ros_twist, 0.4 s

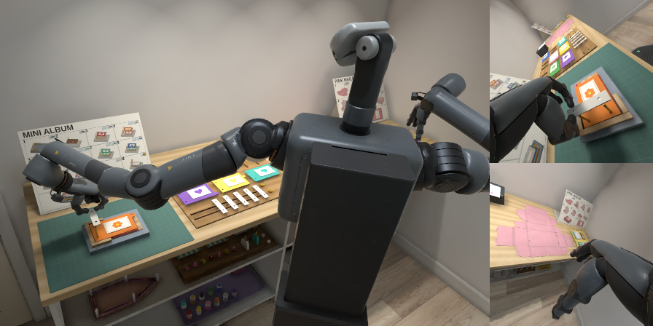R 538 -282 338, 0 0 -100, 100 0 0, 96, tips 17 -13 122, 29 106 123, 6 107 125, -18 107 121. L 57 739 92, 3 3 -100, -82 57 -1, 6, tips 17 -30 108, 25 -60 109, 6 -45 64, -14 -43 56. Base. Camera -700 115 847, 84 15 -52, 21 -97 7

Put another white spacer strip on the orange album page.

right_twist: {linear: {x: 0.000, y: 0.000, z: 0.000}, angular: {x: 0.00, y: 0.00, z: 0.00}}
right_gripper: {position: 0.096}
right_thumb: {thumb_x: 0.000, thumb_y: 0.000, thumb_z: 0.000}
right_index: {index_x: 0.000, index_y: 0.000, index_z: 0.000}
right_middle: {middle_x: 0.000, middle_y: 0.000, middle_z: 0.000}
right_ring: {ring_x: 0.000, ring_y: 0.000, ring_z: 0.000}
left_twist: {linear: {x: -0.006, y: 0.008, z: -0.029}, angular: {x: 0.04, y: -0.04, z: 0.00}}
left_gripper: {position: 0.000}
left_thumb: {thumb_x: 0.000, thumb_y: 0.000, thumb_z: 0.000}
left_index: {index_x: 0.000, index_y: 0.000, index_z: 0.000}
left_middle: {middle_x: 0.000, middle_y: 0.000, middle_z: 0.000}
left_ring: {ring_x: 0.000, ring_y: 0.000, ring_z: 0.000}
cmd_vel: {linear: {x: 0.000, y: 0.000}, angular: {z: 0.000}}
